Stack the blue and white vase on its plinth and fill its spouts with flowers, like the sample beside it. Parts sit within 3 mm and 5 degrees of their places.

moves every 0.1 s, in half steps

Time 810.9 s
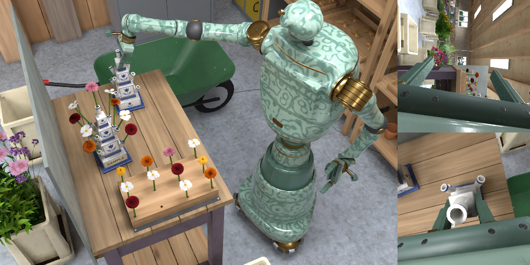C548 R393804630460591486465499594040e483776652 L623885513434481427505402520110e672823546

hold
hold
hold
R502496501
R509480503
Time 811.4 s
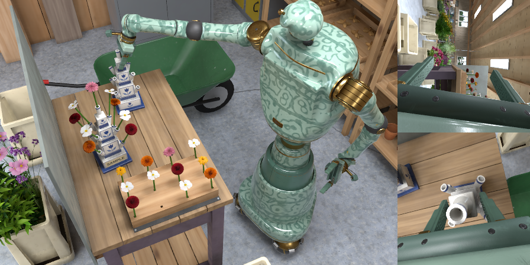C548 R393804630460591486465499594060e483776652 L623885513434481427505402520110e672823546

R519460507
R527444507
R533436510500502500463
R539450493502502501500
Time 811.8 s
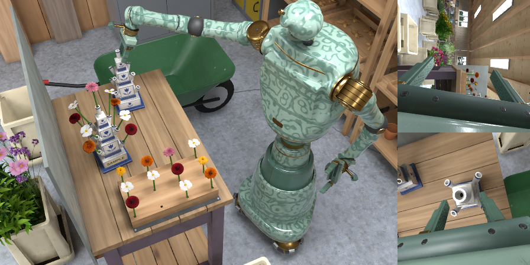C548 R398794632460590486465499594052e485772657 L623885513434481427505402520110e672823546

R547472468504502501500
R560494445506502502500
R570508427
R576516419499500502500
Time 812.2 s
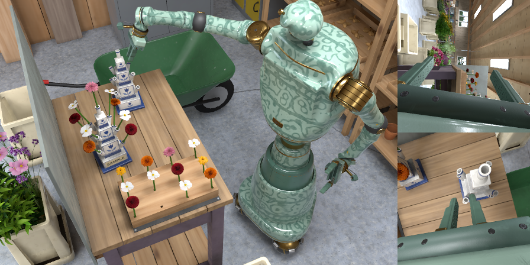C548 R410791622458590490467495594023e489771664 L623885513434481427505402520110e672823546

R576520417497498501500
R576524417497496501500
R575526414497496501500
R575524414496494501500
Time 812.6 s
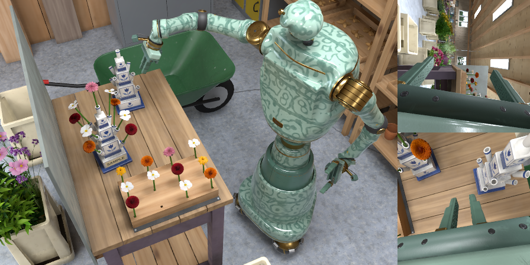C548 R426795604455589488466496594023e490772666 L623885513434481427505402520110e672823546

R576524412494494500500
R575526414493494502500
R574526416493492502500
R575526414493492502500
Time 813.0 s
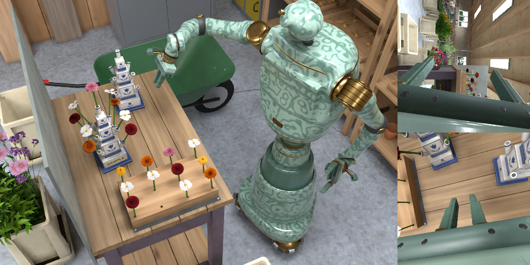C548 R439800589455587483462498593023e488776661 L623885513434481427505402520110e672823546

R573524415490492503500
R574526416490492503500
R574526416490492503500e486544444
R574526416490492503500e487548434
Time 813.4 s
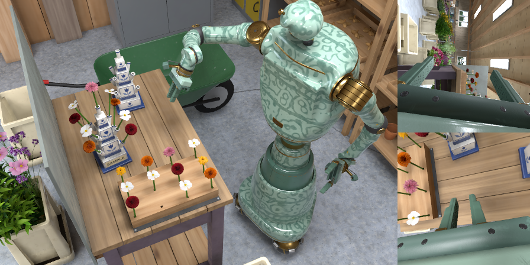C548 R457806569453585474457503590023e484783651 L623885513434481427505402520110e672823546

R575526414490492503500
R573524415490492505500
R572524417490492505500
R574526416490494505500
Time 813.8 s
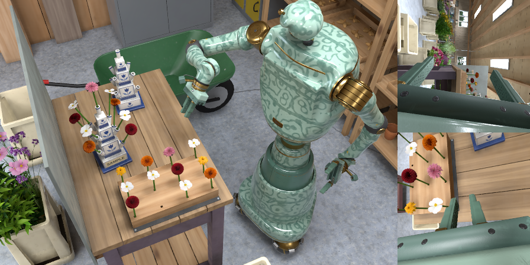C548 R470811553452581467452508587023e483793635 L623885513434481427505402520110e672823546

R573526415492496506500
R571526415492496506500e519548405
R568526416492498506500
R568530416494498506500
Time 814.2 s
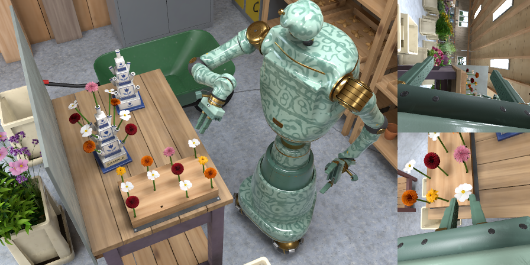C548 R487817533450577460449511585023e486802615 L623885513434481427505402520110e672823546

R566530415495500507500
R564530416495502507500
R560532415497506508500
R556536414499508508500
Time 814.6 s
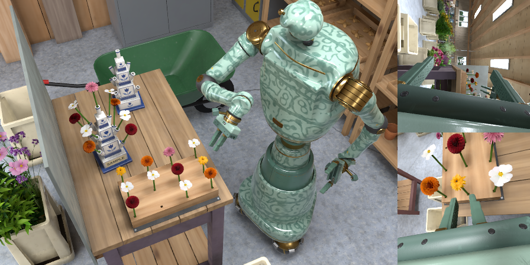C548 R500824514445572459450511586023e496809595 L623885513434481427505402520110e672823546

R550540414501510509500e557506412
R534544423501514509500e552496421
R516544436503516510500e545492433
R495540454504512508500
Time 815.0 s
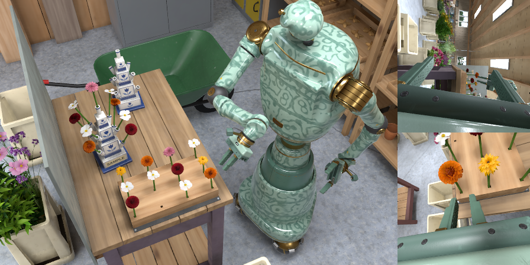C548 R508833498436569466458506591023e507809578 L623885512434481427505402520110e672823546

R480534472501508503500
R479524488
R487510500500500500500
hold
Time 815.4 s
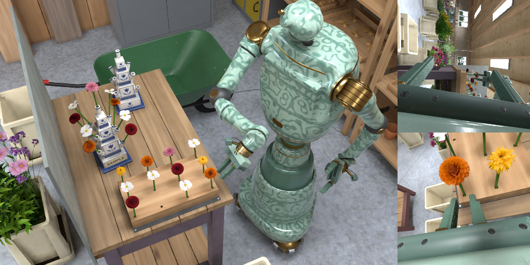C548 R505838494433568469462505592023e508808575 L623885513434481427505402520110e672823546

hold
R500500500
hold
R495504496
R481512489501500503500
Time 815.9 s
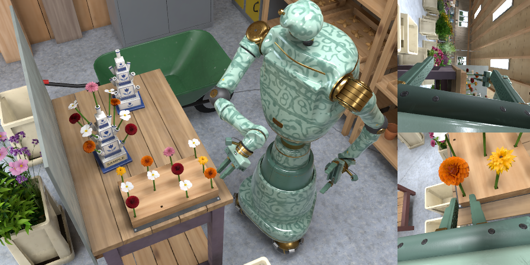C548 R504838494433568469461505592023e508808575 L623885513434481427505402520110e672823546

R471522481
R463530478501500503500
R462532480
R469526485e493484495
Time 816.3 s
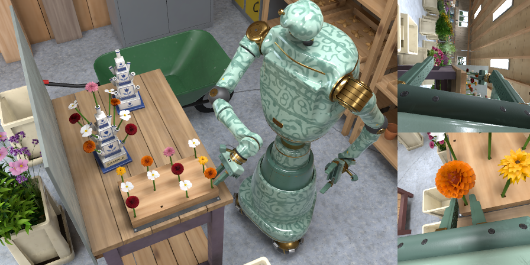C548 R498843490432567470462503592023e507805573 L623885513434481427505402520110e672823546

R482518491
R491506497
hold
hold
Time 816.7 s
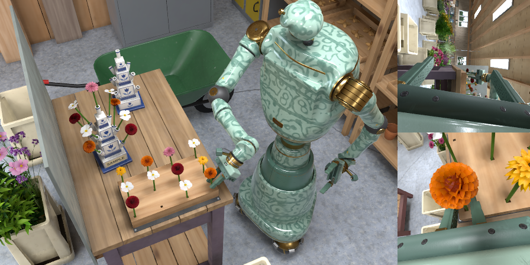C548 R495846488432567469461503592023e507804573 L623885513434481427505402520110e672823546

R502500501500500500484
hold
hold
hold
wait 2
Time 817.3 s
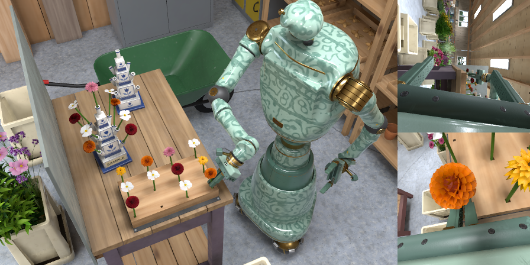C548 R495846488432566469461503592006e507804573 L623885513434481427505402520110e672823546

R499476502
R499450502
R496420501499496497500e478478501
R495402502497492497500e471470504
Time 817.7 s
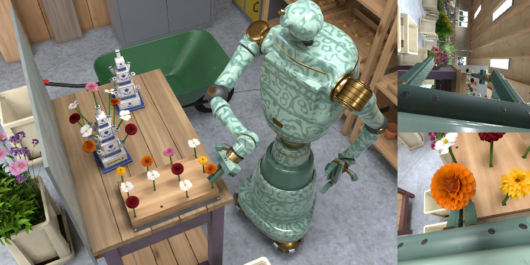C548 R495837489433567468460504592006e504802573 L623885513434481427505402520110e672823546

R487390508494486494500e457464519
R480390514493478491500e446462534
R474394520491472488500e438460548
R467396527490470486500e439458559
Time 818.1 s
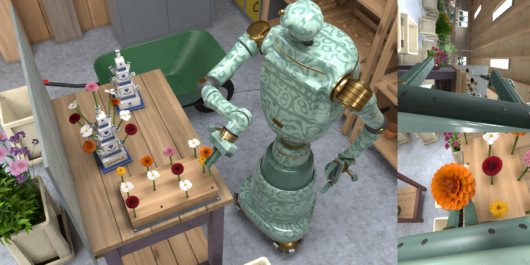C548 R491814491443569456448511584006e494794580 L623885513434481427505402520110e672823546

R463398532488472485500e443458565
R461402537488472487500e451462567
R460404541489474488500e456462569
R459406545489476488500
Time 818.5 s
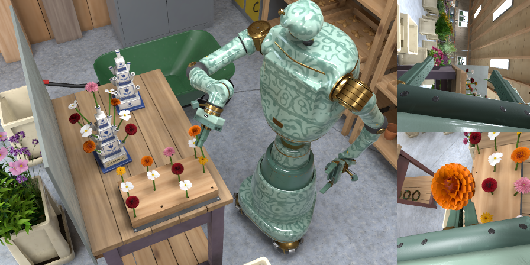C548 R484796498458570442435522573006e483786594 L623885513434481427505402520110e672823546

R458406547489478488500
R462412548491482488500
R468426542493486491500
R475444534494492492500
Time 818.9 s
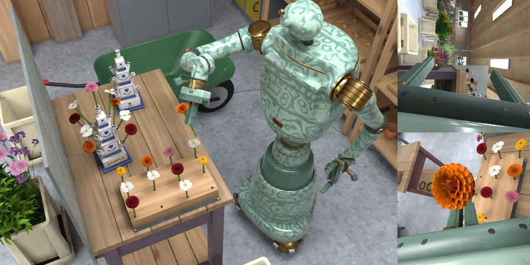C548 R475776509475568431427533559006e478778606 L623885513434481427505402520110e672823546

R487470519498496495500
hold
hold
R501500498
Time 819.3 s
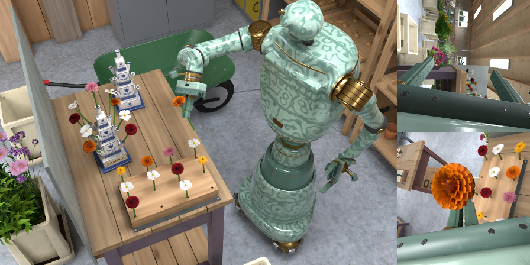C548 R474772511478568430426536558006e477776608 L623885513434481427505402520110e672823546

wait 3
R500500500
hold
hold
B501498499
B503491497
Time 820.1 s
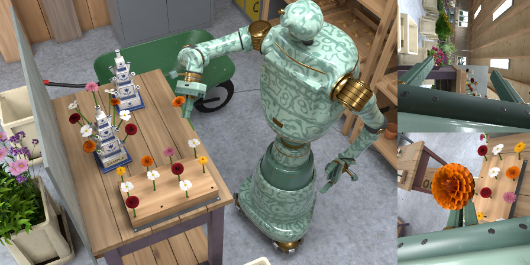C548 R473772511478568430427535558006e477776608 L622885513434481427505402520110e672823546

B506482493
B508472489
B511462485
B514454482
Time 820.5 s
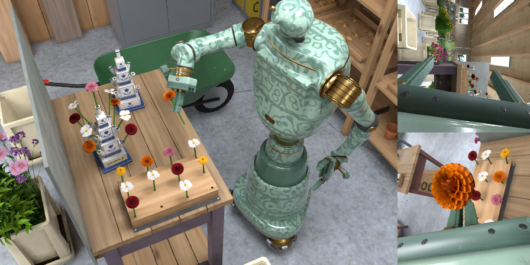C548 R465772519476568431428535560006e468776618 L614885517432481429506402520110e661823550

B516448479
B517442476
B518437474
B519434473
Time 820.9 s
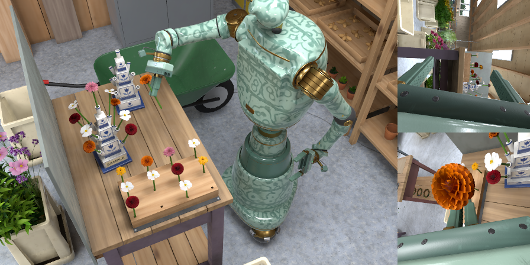C548 R438772545471568433433535565006e451776642 L587885532427481434507402520110e639823561

B520433473
R503500499 B520432473
B519435474
B518437475
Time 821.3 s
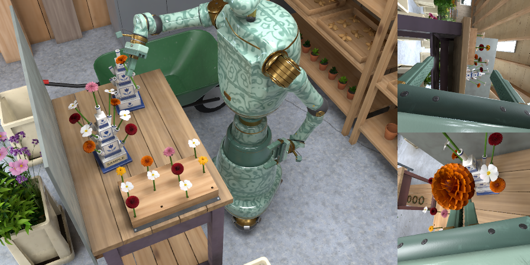C548 R412772576466568435438536570006e433776670 L559885551422481440509402519110e613823575

B517441477
B516448479
B514456482
B511463485
